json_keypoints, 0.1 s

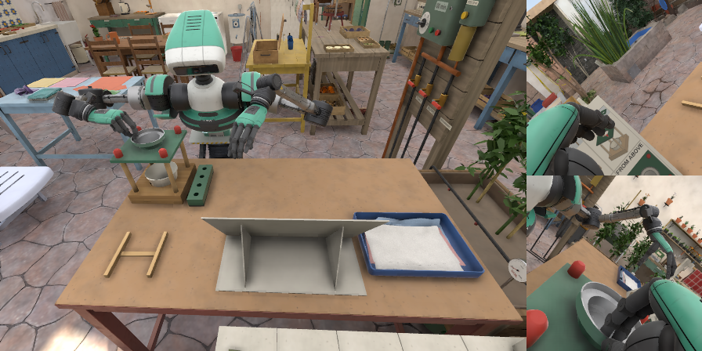R 375 -223 250, 1 42 -91, 0 91 42, 0, tips 15 42 123, 23 53 125, 6 52 125, -10 43 56, -22 42 51. L 529 193 280, 31 -15 -94, -85 40 -34, 96, tips 15 10 124, 21 -104 125, 3 -104 125, -12 -105 121, -28 -103 103. Base. Camera 1163 283 696, -77 -3 -63, -2 100 -3
{"right": {"points": [374.6, -273.5, 358.4, 375.4, -231.8, 245.5, 375.4, -213.7, 253.9], "thumb": [15.2, 41.6, 123.1], "index": [23.1, 53.5, 125.0], "middle": [6.4, 51.9, 124.8], "ring": [-9.8, 43.3, 55.5], "little": [-22.2, 42.2, 50.7]}, "left": {"points": [492.1, 211.8, 393.0, 479.5, 216.7, 260.4, 578.1, 170.2, 300.0], "thumb": [15.2, 10.0, 123.7], "index": [21.2, -103.7, 124.9], "middle": [3.5, -104.0, 125.3], "ring": [-12.4, -104.7, 121.2], "little": [-27.9, -103.3, 102.8]}, "base": [0.0, 0.0, 0.000]}

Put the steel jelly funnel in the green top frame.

{"right": {"points": [374.8, -273.7, 355.0, 375.7, -231.8, 242.1, 375.6, -213.7, 250.6], "thumb": [19.2, 79.7, 100.0], "index": [18.1, 29.6, 112.0], "middle": [3.4, 28.9, 107.9], "ring": [-9.9, 43.5, 55.4], "little": [-21.7, 41.8, 51.1]}, "left": {"thumb": [15.1, 10.2, 124.1], "index": [21.3, -103.8, 125.2], "middle": [3.5, -104.2, 125.3], "ring": [-12.3, -104.9, 121.1], "little": [-27.8, -103.5, 102.9]}, "base": [-0.1, 0.0, 0.000]}
